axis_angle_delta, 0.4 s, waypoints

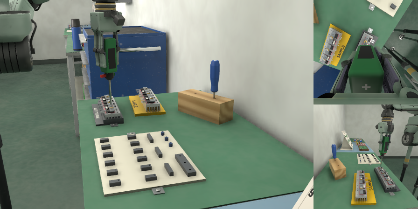R 495 99 963, -1 0 -100, -89 -47 1, 42. Base. Camera 426 -915 1130, 21 93 -30, 98 -22 -1

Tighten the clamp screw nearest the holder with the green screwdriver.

position: 0.0 0.0 -0.7; gripper: 3.3
